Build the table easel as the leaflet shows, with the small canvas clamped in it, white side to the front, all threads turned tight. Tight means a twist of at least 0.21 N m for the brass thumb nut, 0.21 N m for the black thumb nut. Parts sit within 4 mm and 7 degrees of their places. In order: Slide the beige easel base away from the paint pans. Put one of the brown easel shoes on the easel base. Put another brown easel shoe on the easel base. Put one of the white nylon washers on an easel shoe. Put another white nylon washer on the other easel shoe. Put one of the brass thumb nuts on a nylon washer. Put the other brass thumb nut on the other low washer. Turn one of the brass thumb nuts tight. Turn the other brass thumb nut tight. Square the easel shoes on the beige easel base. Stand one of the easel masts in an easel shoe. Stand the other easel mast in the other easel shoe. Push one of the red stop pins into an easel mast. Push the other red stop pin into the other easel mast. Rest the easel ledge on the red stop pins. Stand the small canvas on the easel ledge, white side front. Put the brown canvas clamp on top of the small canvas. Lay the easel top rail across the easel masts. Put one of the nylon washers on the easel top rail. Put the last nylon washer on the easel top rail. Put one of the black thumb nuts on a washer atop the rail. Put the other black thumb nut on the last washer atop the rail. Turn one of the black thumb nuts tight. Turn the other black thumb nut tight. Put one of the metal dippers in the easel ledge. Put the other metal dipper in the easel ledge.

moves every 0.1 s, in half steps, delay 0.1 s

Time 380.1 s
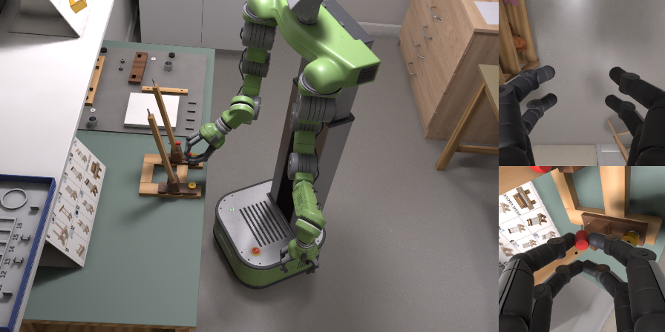C549 R481861564432567470573562471010t518487646i518514646m482506646r482495646e533869641 L577900484500600500600500497059t519538646i518462646m482462646r482538646e579858558

R490496489455556507500
R490496489451554510500
R490500489452552516500
R490504489452550520500
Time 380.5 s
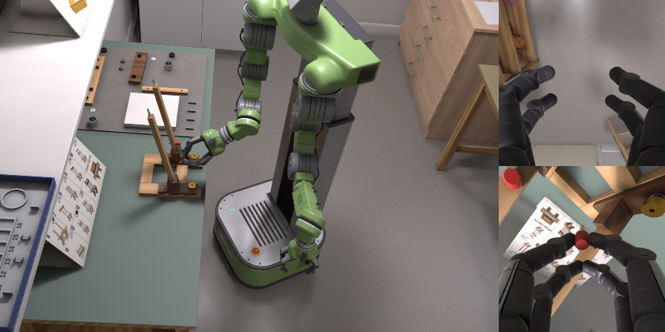C549 R478860561418554481548548427010t518487646i518514646m482506646r482495646e534870637 L577900484500600500600500497059t519538646i518462646m482462646r482538646e579858558

R494508487452546528500
R499508482451540534500
R508508474450532540500
R515508469452522542500
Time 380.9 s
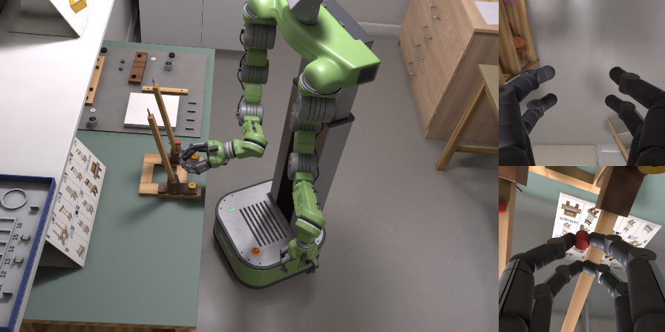C549 R476861557405530494513524404010t518487646i518514646m482506646r482495646e536871633 L577900484500600500600500497059t519538646i518462646m482462646r482538646e579858558

R520506471460512539500
R518504475470504531500
R512500486482500517500
hold
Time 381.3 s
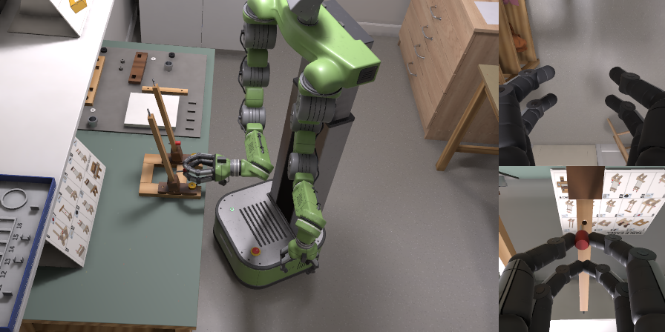C549 R480862551400504498502501400010t518487646i518514646m482506646r482495646e537872629 L577900484500600500600500497059t519538646i518462646m482462646r482538646e579858558

hold
R501500504i499484493
Ri499484493
Ri499484493
R494500503i499484493
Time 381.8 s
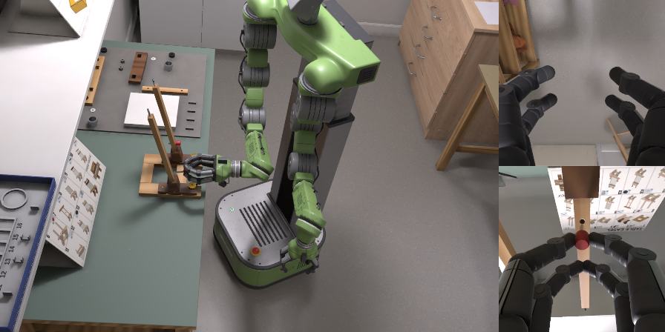C549 R480862551400503498502499400010t518487646i518514646m482506646r482495646e538872629 L577900484500600500600500497059t519538646i518462646m482462646r482538646e579858558

R486502502500500498500i499484493
R484502502i499484493
Ri499484493
Ri499484493
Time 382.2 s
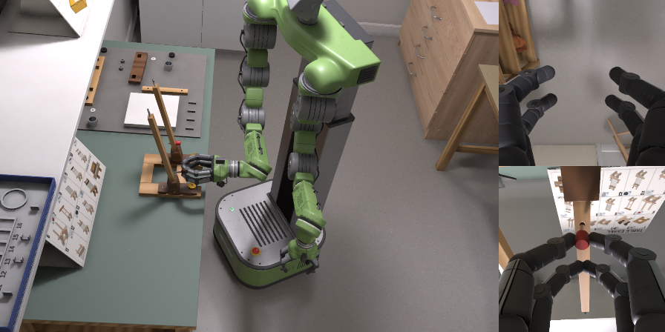C549 R478862551400504498502499400010t518487646i518514646m482506646r482495646e537872629 L577900484500600500600500497059t519538646i518462646m482462646r482538646e579858558

Ri499484493
Ri498484493
Ri498484493
Ri498484493
R494500503502500500500i498484493
R488500502i498484493
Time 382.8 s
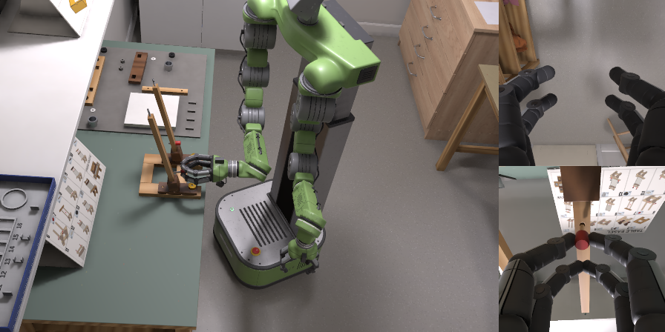C549 R478862551400504498502499400010t518487646i518514646m482506646r482495646e537872629 L577900484500600500600500497059t519538646i518462646m482462646r482538646e579858558

R488500502i498484493
R490500502i498484493
R494500501i498484493
R498500502i498484493
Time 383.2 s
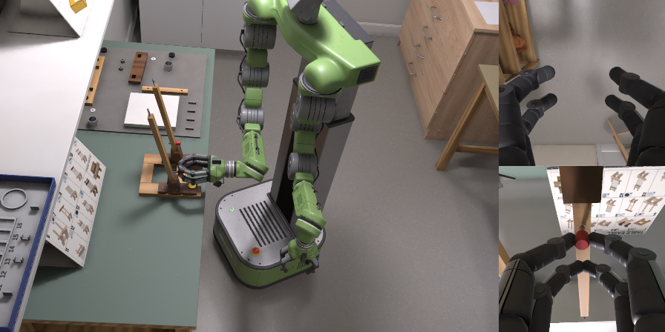C549 R475862551400505498502500400010t518487646i518514646m482506646r482495646e536872629 L577900484500600500600500497059t519538646i518462646m482462646r482538646e579858558

Ri498484493
Ri498484493
Ri498484493
R500498502i498484493
R494500501i498484493
R482502501498498500500i498484493
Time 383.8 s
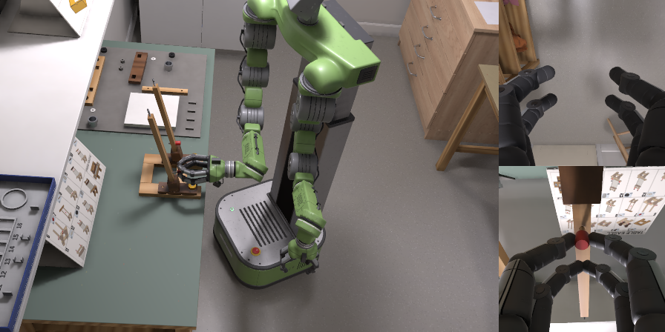C549 R475863551400505498502500400010t518487646i518514646m482506646r482495646e536872629 L577900484500600500600500497059t519538646i518462646m482462646r482538646e579858558

R476504502i498484493
R478504503i498484493
R484502502i498484493
Ri498484493
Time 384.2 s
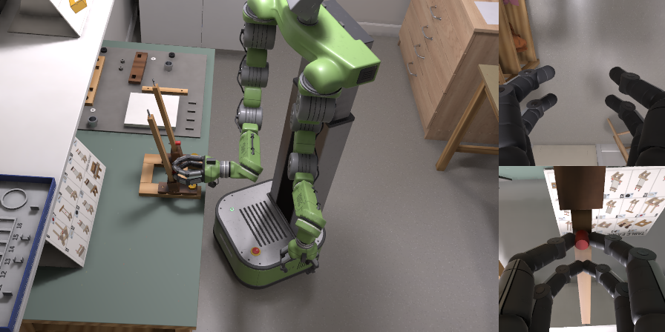C549 R470864551400504497503499400010t518488646i518514646m482506646r482495646e535872629 L577900484500600500600500497059t519538646i518462646m482462646r482538646e579858558

Ri498484493
Ri498484493
Ri498484493
Rt500506498i499492497m500492497r500508497
Rt500499500i500499500m500499500r500501500
Ri500501500m500501500r500499500
Rt500498500i500501500m500502500r500499500
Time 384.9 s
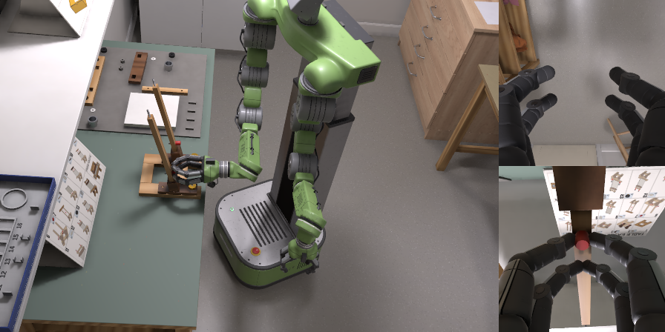C549 R470864551400505497503499400011t518487646i518514646m482507646r482495647e535872629 L577900484500600500600500497059t519538646i518462646m482462646r482538646e579858558

Rt500498500i500502500r500498500
Rt500497500i500502500m500503500r500497500
Rt500491500i500509500m500512500r500488500
Rt500493500r500487500
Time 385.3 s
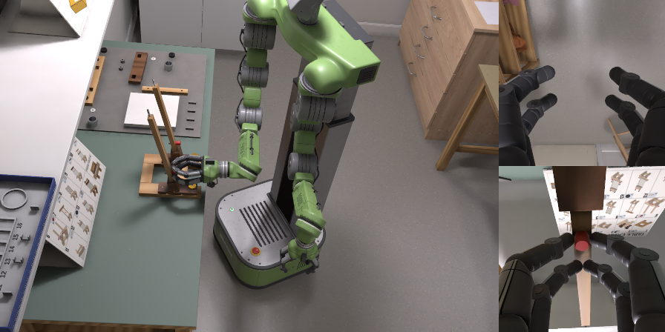C549 R470864551400505497503499400016t518484647i518516646m482509646r482492647e535872629 L577900484500600500600500497059t519538646i518462646m482462646r482538646e579858558

Rt500496500i500506500
Rt500501500i500501500
R513496504i500497500m500502500
R533492503t500501500
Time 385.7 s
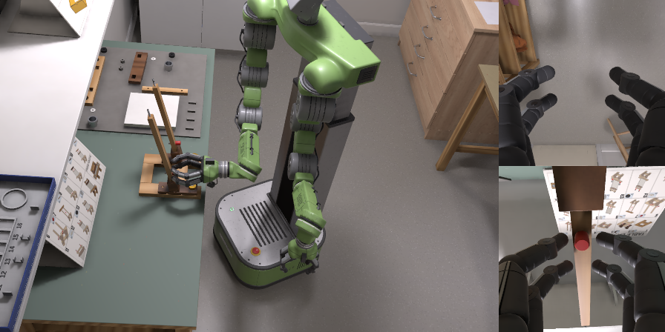C549 R470864551400504497503499400030t518478647i518524646m482520646r482480647e535872629 L577900484500600500600500497059t519538646i518462646m482462646r482538646e579858558

R549488502r500499500
R553486504
R541490504
R521496503
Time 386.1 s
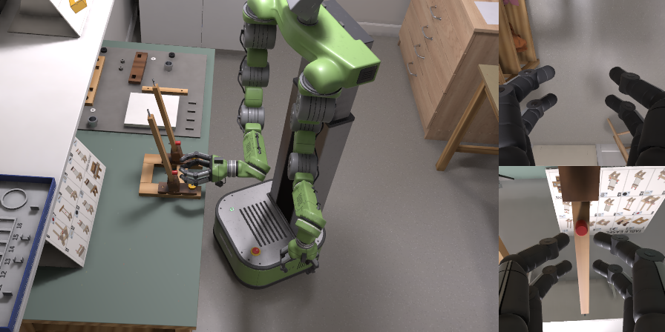C549 R478862551400504496504499400026t518479647i518521646m482521646r482479647e537872629 L577900484500600500600500497059t519538646i518462646m482462646r482538646e579858558

hold
R500498502
hold
R495484495493504495500t500494500i500506500m500506500r500495500
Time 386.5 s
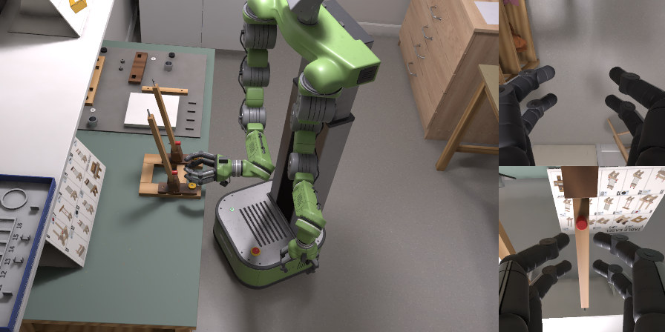C549 R481861551400504497503499400026t518479647i518521646m482521646r482479647e538872629 L577900484500600500600500497059t519538646i518462646m482462646r482538646e579858558

R485462482482508487500t500489500i500511500m500511500r500489500
R470432466468512475500t500484500i500516500m500516500r500484500
R461408458458514466500t500482500i500519500m500518500r500481500
R458388454452512465500t500486500i500515500m500515500r500485500
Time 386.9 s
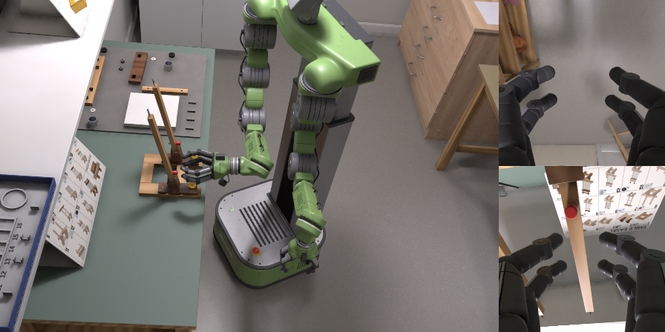C549 R478854547401514501497487401044t518469647i518530646m482530647r482470647e537868620 L577900484500600500600500497059t519538646i518462646m482462646r482538646e579858558

R459380458450508467500i500510500m500510500
R461376468451506469500
R462374476451504473500
R465374483452502477500
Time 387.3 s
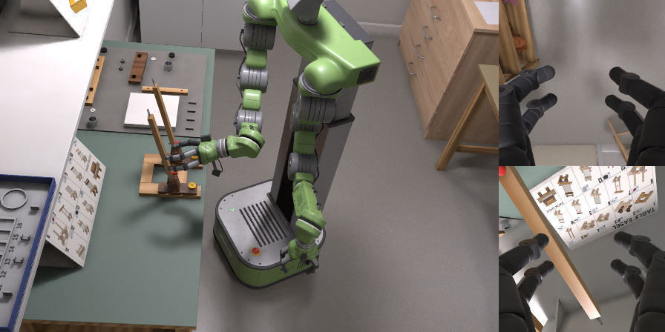C549 R469831538407538499483456412072t518456647i518544646m482544647r482456647e532852601 L577900484500600500600500497059t519538646i518462646m482462646r482538646e579858558

R466372489452500481500
R469372497455498485500
R470372503457496486500
R468376515456498489500
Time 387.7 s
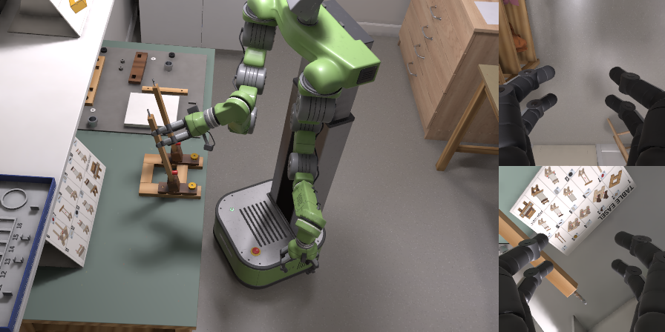C549 R462805534414548485474432431073t518455647i518545646m482545647r482456647e524835590 L577900484500600500600500497059t519538646i518462646m482462646r482538646e579858558

R460378531454500489500
R447398551454504489500
R432426571456508489500
R420460585464514489500
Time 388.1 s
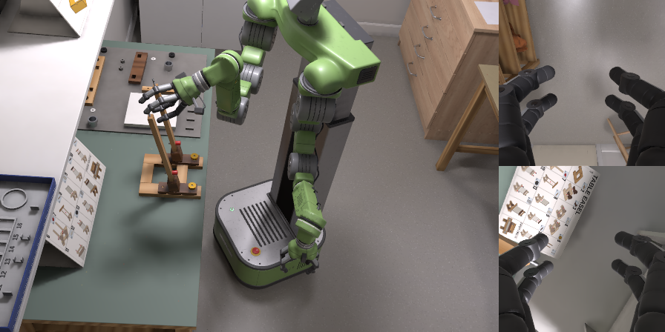C549 R453780539418548470467416456073t518455647i518545646m482545647r482456647e513820587 L577900484500600500600500497059t519538646i518462646m482462646r482538646e579858558

R411490591476518490500
R411514591489522492500
R413526591497524492500
R417534588503524493500
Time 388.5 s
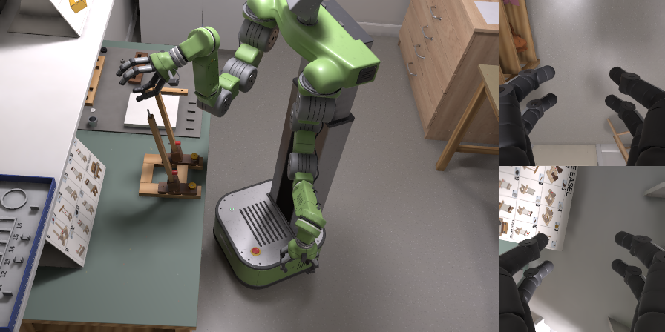C549 R435777557418548470457413478073t518455647i518545646m482545647r482456647e498820595 L577900484500600500600500497059t519538646i518462646m482462646r482538646e579858558

R419540590509524493500
R421546591513520492500
R424550593517516491500
R425554591521510491500
